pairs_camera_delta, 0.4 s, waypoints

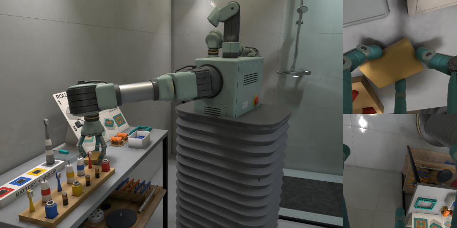R 234 -187 1485, 0 97 26, -61 20 -77, 142, tips 0 -82 147, 71 41 147, -71 41 147. L -326 168 1100, -1 97 26, 3 -26 97, 55, tips 0 33 146, 33 -18 146, -32 -17 146. Base. Camera 475, 0 -97 -26

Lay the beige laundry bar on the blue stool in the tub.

R: position x=+0 y=+0 z=+0 rotation rx=+0.0 ry=+0.0 rz=+0.0 | L: position x=+50 y=-82 z=+34 rotation rx=+0.1 ry=+3.8 rz=+1.0 grip=-15 thumb thumb_x=+0 thumb_y=-9 thumb_z=-2 index index_x=-15 index_y=+6 index_z=-4 middle middle_x=+14 middle_y=+6 middle_z=-4 | base forward=+0 left=+0 turn_left=+0.0
